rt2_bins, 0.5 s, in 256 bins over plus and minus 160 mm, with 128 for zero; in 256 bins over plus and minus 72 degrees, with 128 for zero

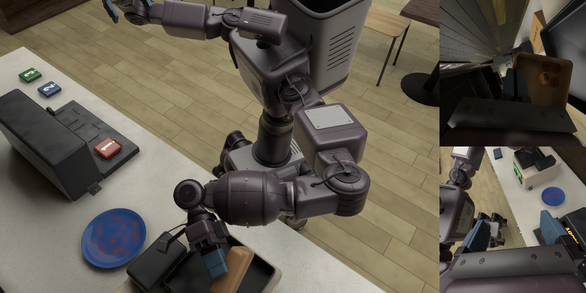R 553 -88 1400, -16 80 -57, 98 20 1, 94. L 592 612 1171, 2 97 -24, -46 -20 -86, 3. Camera 699 842 1879, -27 -59 -76, -91 41 1

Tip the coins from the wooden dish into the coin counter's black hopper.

0 128 128 128 128 128 128 0 131 123 125 143 137 129 255
